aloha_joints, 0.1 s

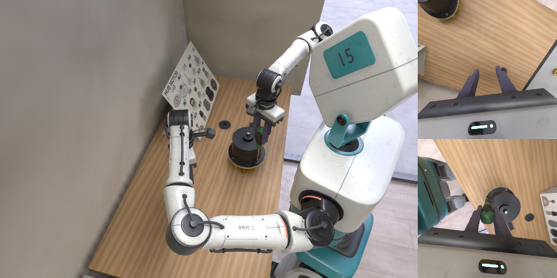R joints 122 26 -96 114 -60 86 10, 335 -59 231, 0 0 -100, 97 -24 0, 32. L joints 115 44 -99 97 109 -97 103, 459 220 226, 0 0 -100, -77 64 0, 50. Torso joints 372. Base. Camera 54 625 1052, 40 -52 -75, -82 -57 -4
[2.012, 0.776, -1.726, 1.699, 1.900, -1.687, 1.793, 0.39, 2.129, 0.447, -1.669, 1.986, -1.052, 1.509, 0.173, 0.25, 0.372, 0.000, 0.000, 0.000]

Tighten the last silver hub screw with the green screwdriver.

[2.011, 0.775, -1.726, 1.697, 1.900, -1.687, 1.792, 0.39, 2.193, 0.438, -1.740, 1.992, -1.014, 1.451, 0.588, 0.00, 0.372, 0.000, 0.000, 0.000]
